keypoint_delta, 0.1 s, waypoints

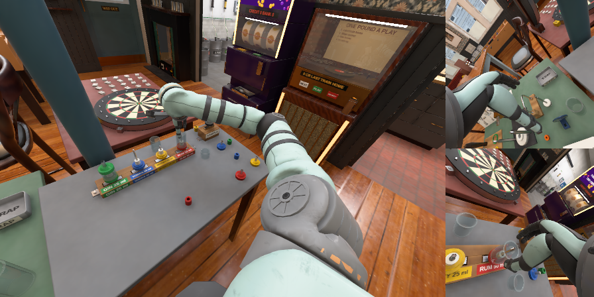R -122 393 524, 0 100 1, -1 -1 100, 49, tips 13 8 104, 18 70 105, 3 70 105. L -482 232 28, 0 100 0, 79 0 -61, 81, tips 13 10 103, 18 -89 104, 3 -90 105. Base. Head -52 37. Camera 516, 7 67 74, 99 -11 0

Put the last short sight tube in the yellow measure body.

R503490501501499498503500498t500500500i500500500m500500500 L500500500501500500501499500 B500500500
